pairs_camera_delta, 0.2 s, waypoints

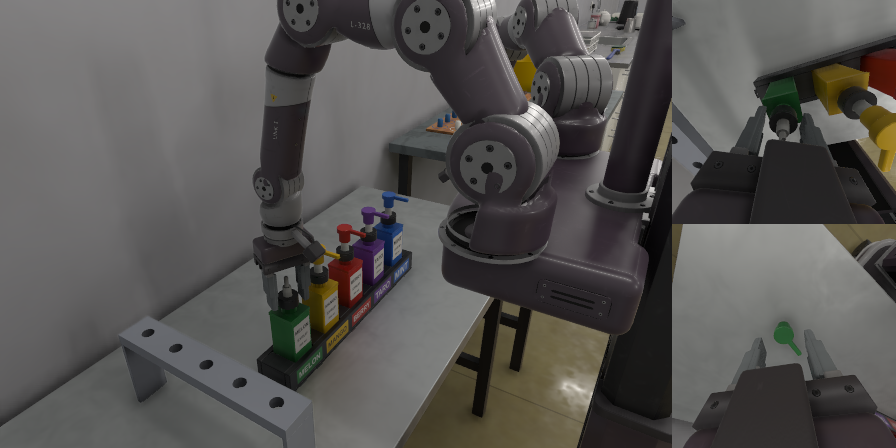R 378 -13 1355, 3 89 46, 20 45 -87, 56. L -86 130 875, 2 88 47, 87 -25 43, 50. Base. Camera 688, -3 -89 -46

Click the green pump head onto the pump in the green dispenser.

R: position x=-1 y=+6 z=+4 | L: position x=-1 y=-1 z=+0 rotation rx=-0.5 ry=-24.2 rz=-13.0 | base forward=+0 left=+0 turn_left=+0.0
